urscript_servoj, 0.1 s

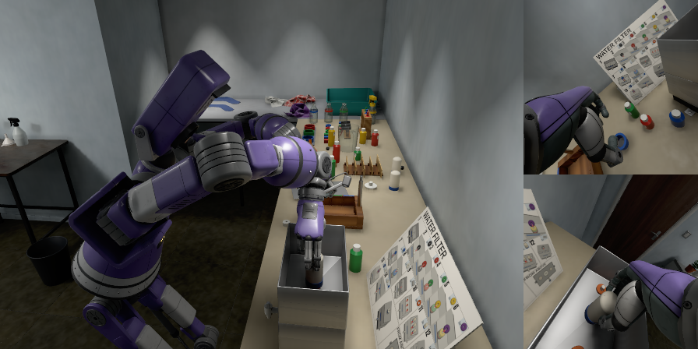R joints 152 13 -128 91 112 -99 155, 495 -127 253, 1 0 -100, -8 -100 0, 45, tips 15 17 124, 24 77 126, 7 77 126, -10 43 55. L joints 119 65 -84 123 68 -73 52, 496 201 234, 0 0 -100, -99 17 0, 23, tips 17 -20 106, 17 -73 108, 6 -44 74, -10 -40 66. Torso joints 435. Base. Camera 507 -847 818, -16 89 -43, 99 16 -4
servoj([2.6493, 0.2266, -2.2297, 1.5923, 1.9507, -1.7350, 2.7020]) # right
rq_move(135) # right
set_thumb([0.015, 0.017, 0.124]) # right
set_index([0.024, 0.077, 0.126]) # right
set_middle([0.007, 0.077, 0.126]) # right
set_ring([-0.010, 0.043, 0.055]) # right
servoj([2.0834, 1.1266, -1.4702, 2.1448, 1.1878, -1.2739, 0.8989]) # left
rq_move(193) # left
set_thumb([0.017, -0.020, 0.106]) # left
set_index([0.017, -0.073, 0.108]) # left
set_middle([0.006, -0.044, 0.074]) # left
set_ring([-0.010, -0.040, 0.066]) # left
set_torso([0.435])
set_base([0.000, 0.000, 0.0000])

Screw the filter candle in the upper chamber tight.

servoj([2.6676, 0.3487, -2.1604, 1.8272, 1.6828, -1.6336, 2.4271]) # right
rq_move(132) # right
set_thumb([0.015, 0.016, 0.124]) # right
set_index([0.024, 0.078, 0.126]) # right
set_ring([-0.010, 0.042, 0.060]) # right
servoj([2.0797, 1.1245, -1.4728, 2.1435, 1.1840, -1.2720, 0.9005]) # left
rq_move(192) # left
set_index([0.017, -0.074, 0.108]) # left
set_middle([0.006, -0.044, 0.073]) # left
set_torso([0.436])
set_base([0.000, 0.000, -0.0001])
